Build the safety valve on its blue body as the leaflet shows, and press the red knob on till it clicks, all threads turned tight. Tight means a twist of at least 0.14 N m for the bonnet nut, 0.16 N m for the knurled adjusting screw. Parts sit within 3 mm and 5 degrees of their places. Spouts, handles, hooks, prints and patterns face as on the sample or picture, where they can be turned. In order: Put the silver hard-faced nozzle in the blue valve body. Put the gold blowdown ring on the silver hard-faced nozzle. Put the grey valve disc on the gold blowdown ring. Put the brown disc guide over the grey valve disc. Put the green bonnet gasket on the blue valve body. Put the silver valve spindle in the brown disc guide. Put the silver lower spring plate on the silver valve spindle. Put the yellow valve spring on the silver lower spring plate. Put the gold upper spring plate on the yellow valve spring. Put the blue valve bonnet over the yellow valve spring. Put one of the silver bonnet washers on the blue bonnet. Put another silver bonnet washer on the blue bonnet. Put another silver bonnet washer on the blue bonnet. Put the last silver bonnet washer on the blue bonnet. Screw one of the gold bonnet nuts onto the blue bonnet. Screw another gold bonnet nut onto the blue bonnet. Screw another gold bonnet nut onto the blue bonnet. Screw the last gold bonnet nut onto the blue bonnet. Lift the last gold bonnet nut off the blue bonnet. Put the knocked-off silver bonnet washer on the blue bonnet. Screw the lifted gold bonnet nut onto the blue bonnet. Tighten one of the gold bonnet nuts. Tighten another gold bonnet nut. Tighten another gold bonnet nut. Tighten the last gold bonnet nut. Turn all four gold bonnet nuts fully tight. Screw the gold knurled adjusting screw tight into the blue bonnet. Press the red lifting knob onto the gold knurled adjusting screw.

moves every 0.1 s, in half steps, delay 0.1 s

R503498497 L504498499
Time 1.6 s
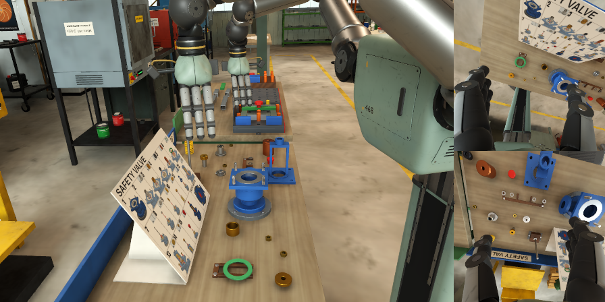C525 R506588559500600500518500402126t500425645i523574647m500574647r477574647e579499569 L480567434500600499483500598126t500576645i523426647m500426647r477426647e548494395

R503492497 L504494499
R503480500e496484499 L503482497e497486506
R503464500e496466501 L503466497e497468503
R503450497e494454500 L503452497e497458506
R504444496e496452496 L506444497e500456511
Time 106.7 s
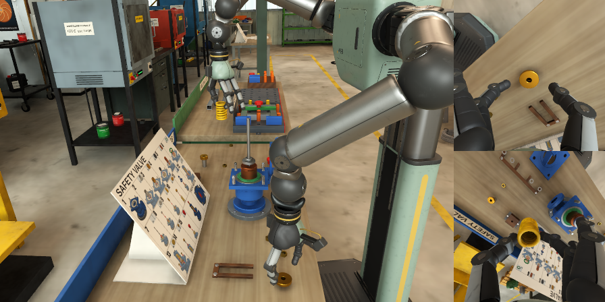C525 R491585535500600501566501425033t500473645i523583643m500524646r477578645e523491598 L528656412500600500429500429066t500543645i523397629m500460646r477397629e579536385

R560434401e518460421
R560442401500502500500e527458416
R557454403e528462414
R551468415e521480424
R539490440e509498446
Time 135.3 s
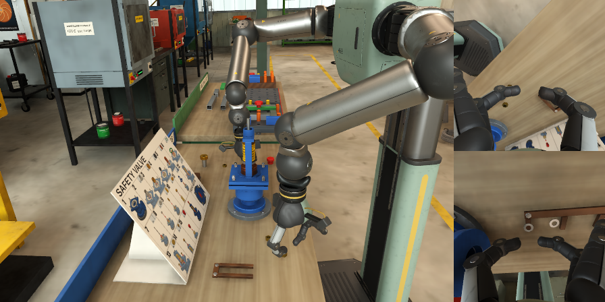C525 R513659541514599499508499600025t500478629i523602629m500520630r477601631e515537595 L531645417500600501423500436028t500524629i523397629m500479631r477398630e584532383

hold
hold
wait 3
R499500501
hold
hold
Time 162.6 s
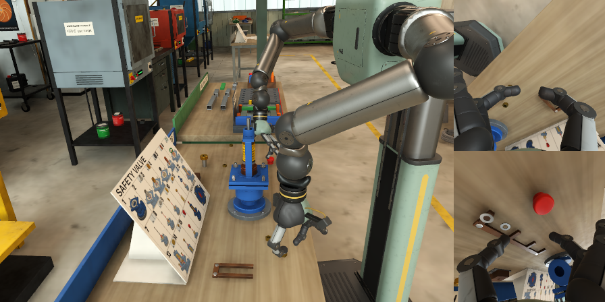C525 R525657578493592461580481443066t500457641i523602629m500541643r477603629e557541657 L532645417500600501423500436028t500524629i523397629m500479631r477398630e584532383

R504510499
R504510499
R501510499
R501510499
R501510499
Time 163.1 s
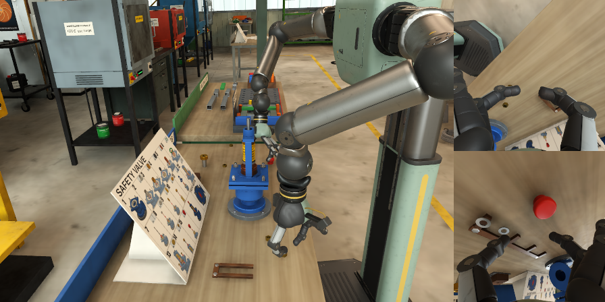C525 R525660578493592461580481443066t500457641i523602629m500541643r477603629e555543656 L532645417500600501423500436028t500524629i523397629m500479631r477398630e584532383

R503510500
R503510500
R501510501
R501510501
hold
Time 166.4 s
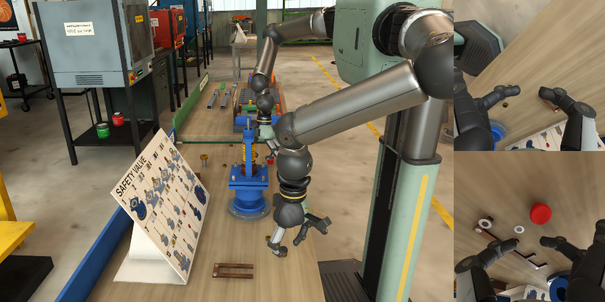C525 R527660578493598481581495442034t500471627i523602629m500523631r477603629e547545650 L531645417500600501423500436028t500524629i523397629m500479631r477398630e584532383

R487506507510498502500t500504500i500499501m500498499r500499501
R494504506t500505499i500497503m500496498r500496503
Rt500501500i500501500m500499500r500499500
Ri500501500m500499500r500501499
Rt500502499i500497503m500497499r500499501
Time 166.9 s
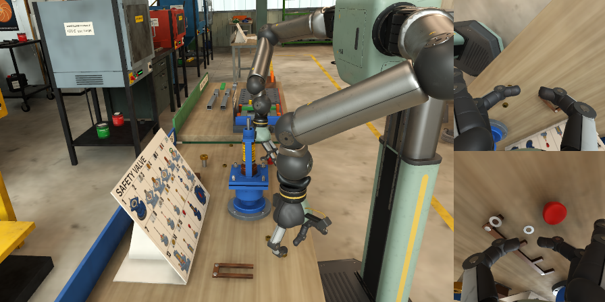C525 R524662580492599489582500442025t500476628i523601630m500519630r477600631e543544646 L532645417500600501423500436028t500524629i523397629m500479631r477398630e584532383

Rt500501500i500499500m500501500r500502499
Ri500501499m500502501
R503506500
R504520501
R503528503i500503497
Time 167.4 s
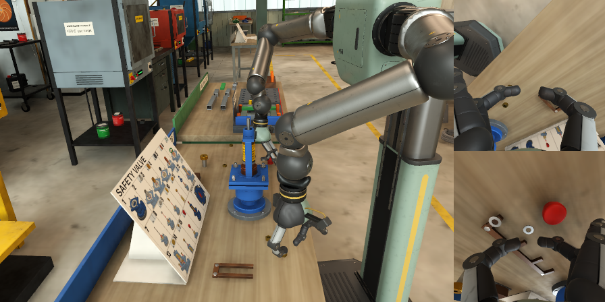C525 R524662580492599488582500442025t500477629i523600631m500520630r477603629e542545646 L532645417500600501423500436028t500524629i523397629m500479631r477398630e584532383

R503528503
R503520500
R501508501i500503497
R501502501i500502498
hold
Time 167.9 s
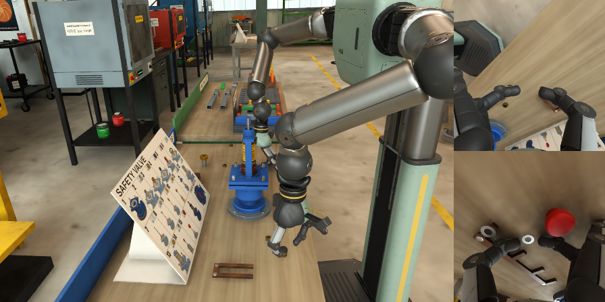C525 R525668580493599488582499443026t500477629i523601630m500521631r477603629e542548644 L532645417500600501423500436028t500524629i523397629m500479631r477398630e584532383

Ri500502498
Rt500504500m500497500
Rt500505500i500501499m500495500
hold
Rt500504500m500495500
Rm500495500
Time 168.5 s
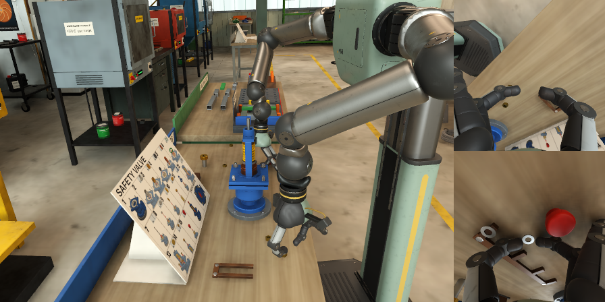C525 R524668580493599488582499442017t500481629i523601630m500516631r477603629e542548644 L532645417500600501423500436028t500524629i523397629m500479631r477398630e584532383

Rt500503500m500495500
Rt500503500m500495500
Rt500499500m500499500
Rt500501499i500499500m500496498r500498501
R503500500t500502498i500496503m500495497r500495505
Rt500504498i500494505m500494497r500494505
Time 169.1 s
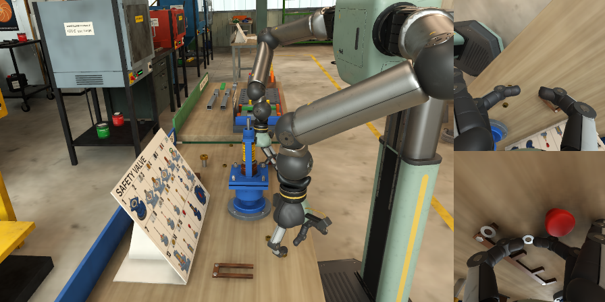C525 R525668580493599488582499442012t500483629i523601631m500513631r477601630e542548644 L532645417500600501423500436028t500524629i523397629m500479631r477398630e584532383

Ri500493505r500494505
Ri500493505r500494505
Rr500494505
Ri500494505r500493505
Rr500497502
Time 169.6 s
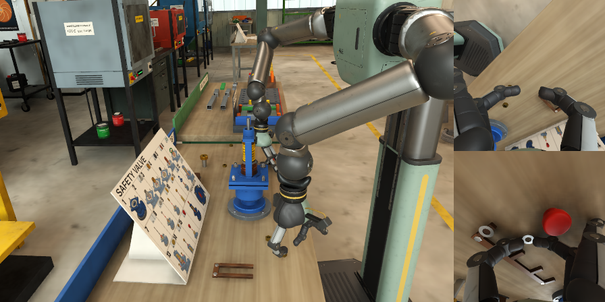C525 R525668579494599488582498443012t500483629i523597634m500513631r477593637e542548644 L532645417500600501423500436028t500524629i523397629m500479631r477398630e584532383

hold
Rr500499501
R499498504
R499492504
R500486503r500500499
R507478496
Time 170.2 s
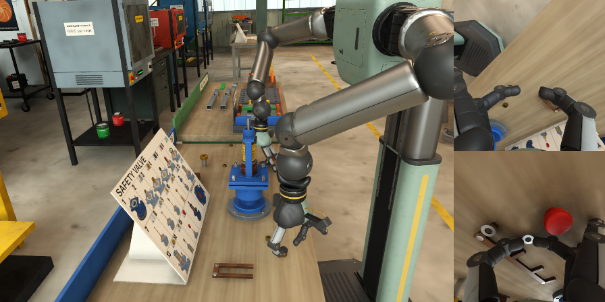C525 R525667580493599488582498443012t500483629i523596635m500513631r477590639e542547645 L532645417500600501423500436028t500524629i523397629m500479631r477398630e584532383

R517468486501502501500r500501499
R530456465501510501500r500495503
R542446440500520503500
R548438417500528500500e447498443
R545434403500536500500e425498408
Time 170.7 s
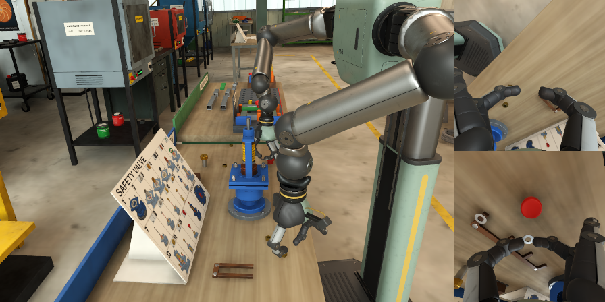C525 R530657572491599489577500436012t500483629i523592638m500513631r477587641e540546643 L532645417500600500423500436028t500524629i523397629m500479631r477398630e584532383

R536432396500544500500r500498501e420504383
R529434394500550500500
R520436394500554500500e425474339
R513434390499558499500r500498501e435424321
R505436390500558497500e459388317
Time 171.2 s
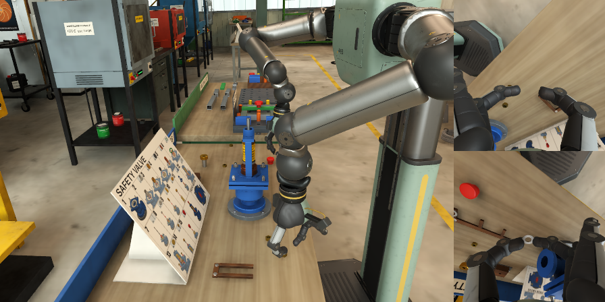C525 R539639544487599494545500411012t500483629i523592638m500513631r477584642e519544610 L531645417500600501423500436028t500524629i523397629m500479631r477398630e584532383

R498438388501560499500e486374324
R489442388500560500500e508398353
R479446384500556500500e523424377
R468458386499550499500e526456403
R455470388499546499500e524488418
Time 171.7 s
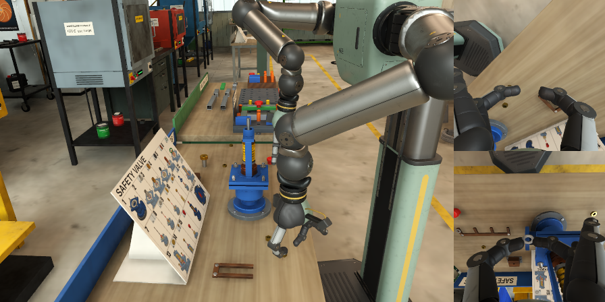C525 R535623513486599502492501400012t500483629i523592638m500513631r477583643e516516567 L532645417500600501423500436028t500524629i523397629m500479631r477398630e584532383

R447488399499540501500e524508424
R442514414499530501500
R450532440499520501500
R469536468499510501500
R489528494499504501500
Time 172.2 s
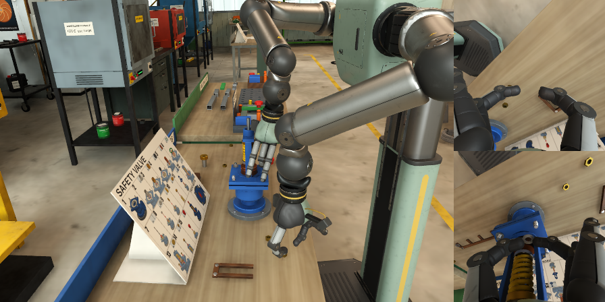C525 R521623488488599506460501408012t500483629i523592638m500513631r477582643e522519547 L532645417500600501423500436028t500524629i523397629m500479631r477398630e584532383

R497512503
hold
hold
hold
R503500500
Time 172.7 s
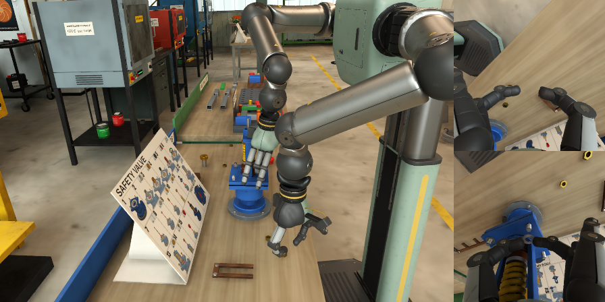C525 R519627486487599506459500409012t500483629i523592638m500513631r477582643e522521546 L532645417500600501423500436028t500524629i523397629m500479631r477398630e584532383

R506504500
R507508502
R506508500
R507506499
R507508499
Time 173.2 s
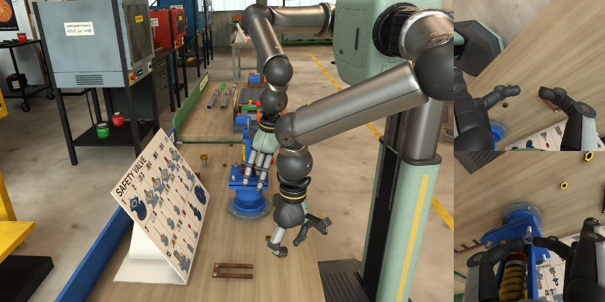C525 R520629486487599506459500409012t500483629i523592638m500513631r477582643e522523545 L532645417500600501423500436028t500524629i523397629m500479631r477398630e584532383

R504510501
R501510501
R501508501
R503508503
R503508503
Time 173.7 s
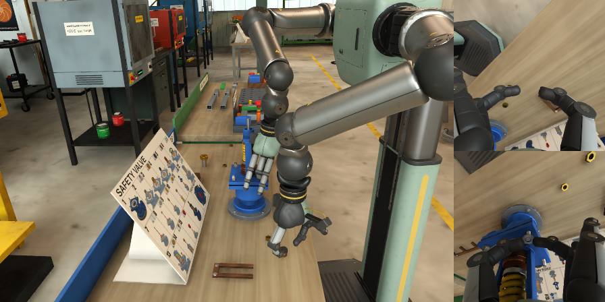C525 R520631485487599506459500409012t500483629i523592638m500513631r477582643e523525544 L532645417500600501423500436028t500524629i523397629m500479631r477398630e584532383

R503508503
R501508501
R501510501
R503508503
hold
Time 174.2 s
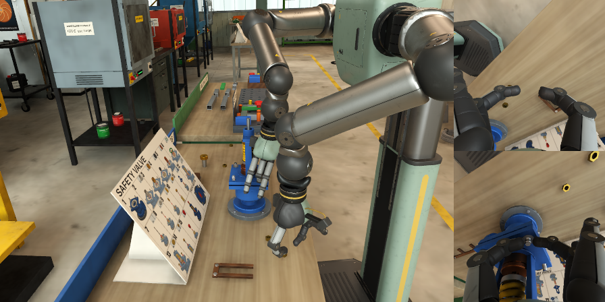C525 R521634485487599506459500409012t500483629i523592638m500513631r477582643e523527544 L532645417500600501423500436028t500524629i523397629m500479631r477398630e584532383

hold
Rt500502499m500497498
Rt500501500m500499500
Rt500499500m500501500
hold
Rt500498500m500502500
Rt500497500
Rt500494500m500506500
Rt500491500i500505496m500511500r500510494
Rt500491500m500511500r500513491
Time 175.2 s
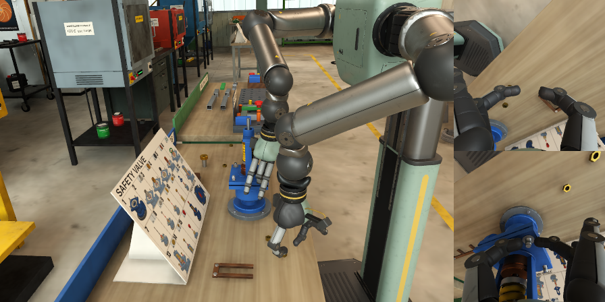C525 R521635485487599506459500409019t500479628i523592638m500516630r477583643e523527544 L532645417500600501423500436028t500524629i523397629m500479631r477398630e584532383

Rt500492501m500509500r500513491
Ri500504497m500501500r500511492
Ri500504497m500498500r500508494
R504490504500498500500t500498501i500504497m500497500r500506496
R511474509500494500500t500500501i500504496
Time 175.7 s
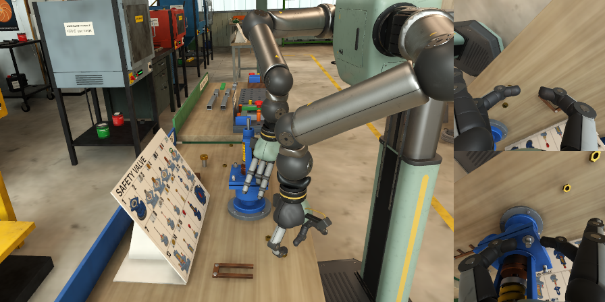C525 R521634485487599506459500409035t500471629i523596635m500524630r477600631e523527544 L532645417500600501423500436028t500524629i523397629m500479631r477398630e584532383

R525462526500482500500t500504500i500504496e493466518
R544458557500464500500t500505500e482454545
R552466583500446500500t500505500r500502498e478456563
R549482600500430500500e475464580
R536500601500422500500e479470582
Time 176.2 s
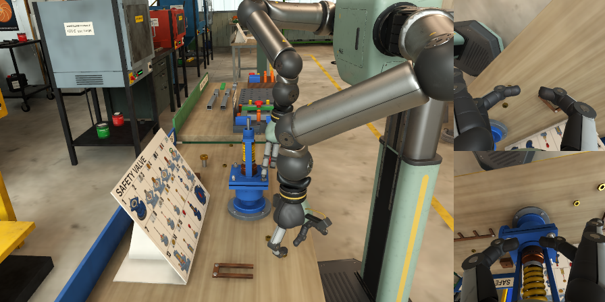C525 R530626498486599501491500400030t500475629i523596635m500522630r477601631e519518553 L532645417500600501423500436028t500524629i523397629m500479631r477398630e584532383

R527508597501420499500
R521514591501420499500
R514516587501420499500
R508518584500420500500e493498593
R506520578500422500500
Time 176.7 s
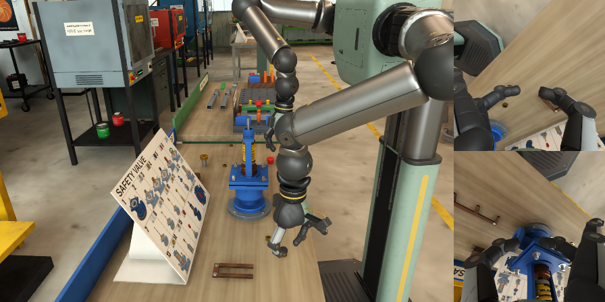C525 R537629523489599492561500421028t500476629i523596635m500522630r477601631e515513577 L531645417500600501423500436028t500524629i523397629m500479631r477398630e584532383

R503522578500420500500e502526609
R500522575501420499500e509552630
R496522576500418500500e522570640
R494524575500418500500e532558625
R492526575500418500500e535538600
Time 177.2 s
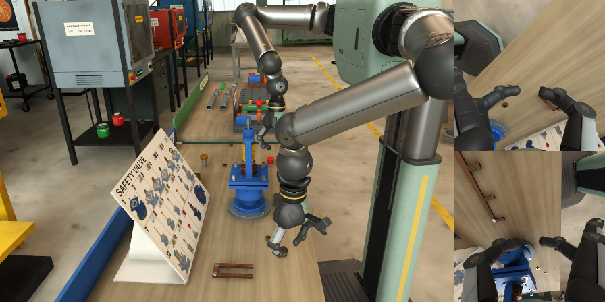C525 R537635543498599486599500484028t500476629i523596635m500522630r477601631e517522609 L531645417500600501423500436028t500524629i523397629m500479631r477398630e584532383

R487526573501418501500e541538591
R486526572501420501500e537526573
R483528575500418500500e540524564
R478530575500420500500e535522550
R476534579500420500500e530520540
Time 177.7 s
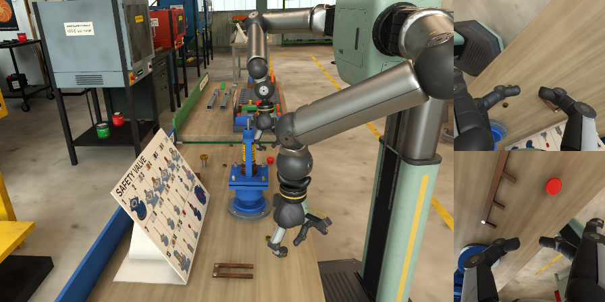C525 R533643563508599488583500556028t500476629i523596635m500522630r477601631e529531632 L532645417500600501423500436028t500524629i523397629m500479631r477398630e584532383

R470536582500420500500e529522536
R460540588500418500500e528524532
R455544588500424500500e517518517
R449546583500434500500e508520506
R452540563501454501500e506522503
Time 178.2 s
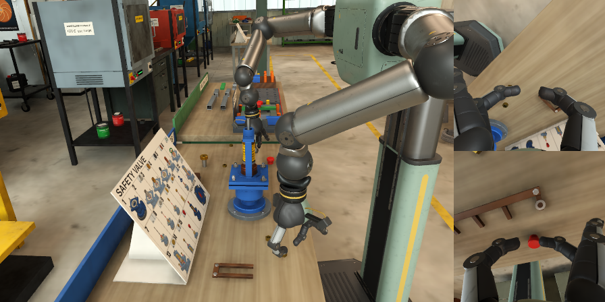C525 R523654587514599496525500597028t500476629i523596635m500522630r477601631e536537641 L532645417500600501423500436028t500524629i523397629m500479631r477398630e584532383

R468532536500476503500
R484522518
R496508507
R501500501500500500500
hold
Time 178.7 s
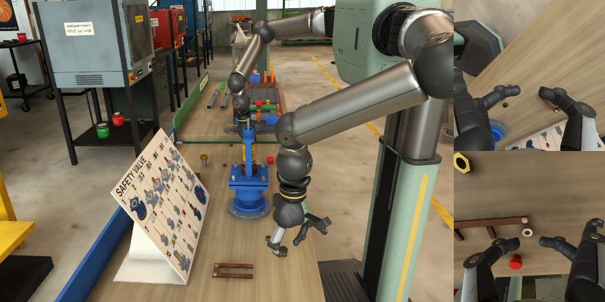C525 R517660594514599499509500600028t500476629i523596635m500522630r477601631e537541641 L532645417500600501423500436028t500524629i523397629m500479631r477398630e584532383

hold
R503512497
R504524496
R504526499
R503522500
R503512500
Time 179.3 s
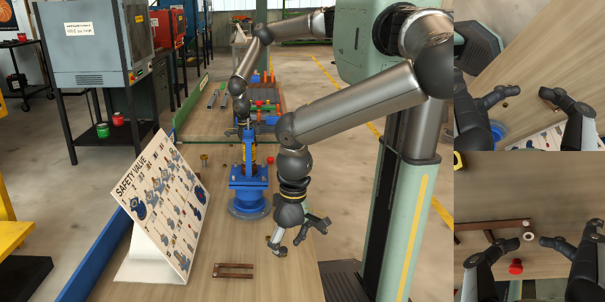C525 R517665594514599499509500600028t500476629i523596635m500522630r477601631e536543640 L532645417500600501423500436028t500524629i523397629m500479631r477398630e584532383

hold
R501500501
hold
Ri500506494m500499500r500502498
Rt500503499m500495500
hold
Rt500504500m500495500r500502498
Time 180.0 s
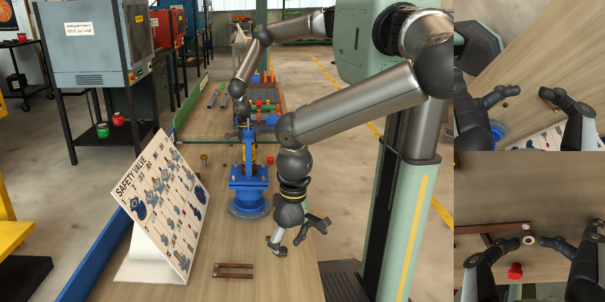C525 R517666594514599499509500600027t500477629i523597634m500521630r477601631e536544639 L532645417500600501423500436028t500524629i523397629m500479631r477398630e584532383

Rm500495500
Rt500503500m500495500
Rt500503500m500495500
Rt500504499m500495500
Rt500504500m500495500
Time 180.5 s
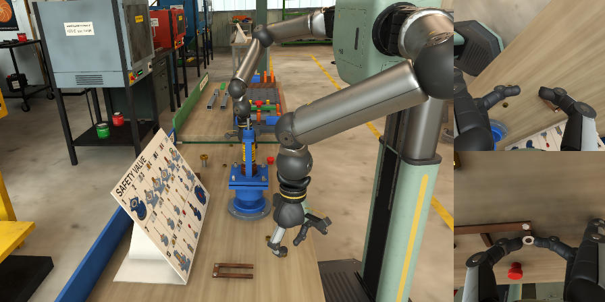C525 R517666593514599499509500600015t500481629i523598633m500514630r477600632e536544639 L532645417500600501423500436028t500524629i523397629m500479631r477398630e584532383

Rt500500499m500498499
Rt500502498i500502498m500495497r500499500
Ri500499501r500496503
Rt500504498i500497503m500494497r500495504
Ri500497503r500497502
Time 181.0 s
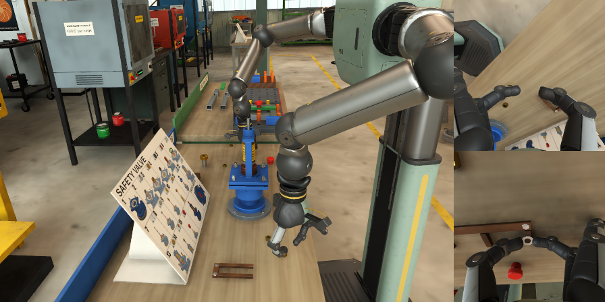C525 R517666594514599499509500600013t500481629i523596634m500512630r477596635e536544639 L532645417500600501423500436028t500524629i523397629m500479631r477398630e584532383

Ri500496503r500499501
R501496501
R501492501
R503486500i500498501r500500499
R499480499
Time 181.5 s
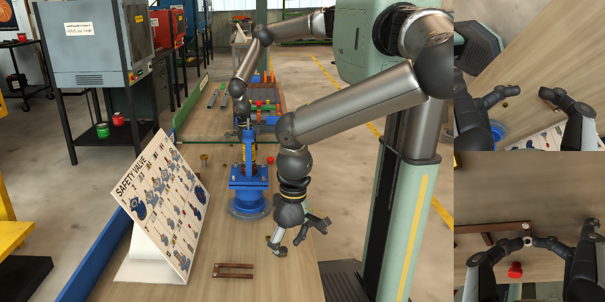C525 R517666594514599499509500600012t500482629i523592638m500512630r477592638e536544640 L532645417500600501423500436028t500524629i523397629m500479631r477398630e584532383

R487470490500498500500
R471462475500496500500r500494503
R451454450500492500500
R438450424500490500500
R435446404500484500500r500495503
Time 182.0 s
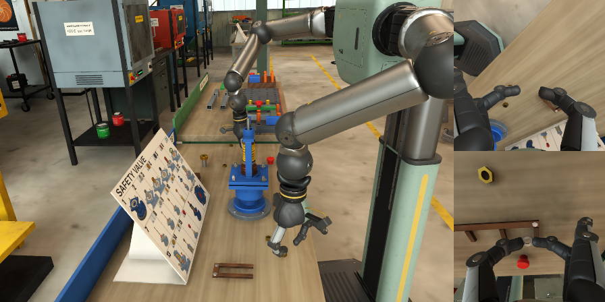C525 R511657588514599499506500600012t500482629i523587642m500512630r477587640e533540636 L532645417500600500423500436028t500524629i523397629m500479631r477398630e584532383

R440446394500480500500
R451446389500478500500
R457446383500476500500e451474386
R467448385500476500500e461470385
R474448381500474500500e471472381
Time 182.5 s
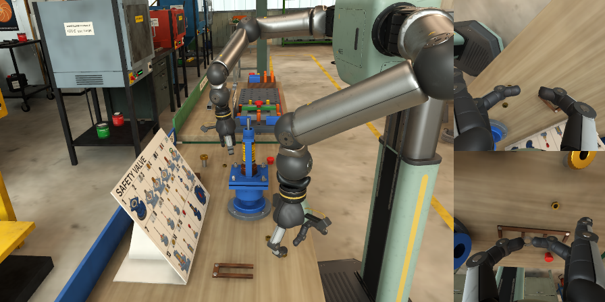C525 R495643560514599502487500599012t500482629i523586642m500512630r477582643e518534611 L531645417500600501423500436028t500524629i523397629m500479631r477398630e584532383

R481450379500474500500e481478379
R489456377500474500500
R496458375499474501500e498470374
R505458373499476501500e511466367
R515464377500478503500
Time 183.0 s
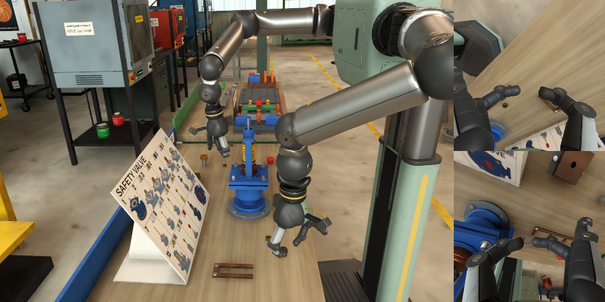C525 R489630526514599505464500593012t500482629i523586642m500512630r477582643e514526579 L531645417500600501423500436028t500524629i523397629m500479631r477398630e584532383

R526474377500480500500
R534486386500486500500
R540500403499490501500
R536512434499492501500
R523516469
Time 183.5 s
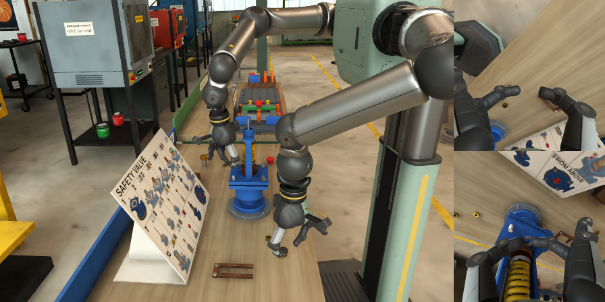C525 R495625493512599508449500586012t500482629i523586642m500512630r477582643e521525547 L532645417500600501423500436028t500524629i523397629m500479631r477398630e584532383

R511512492
R504504501
hold
hold
hold
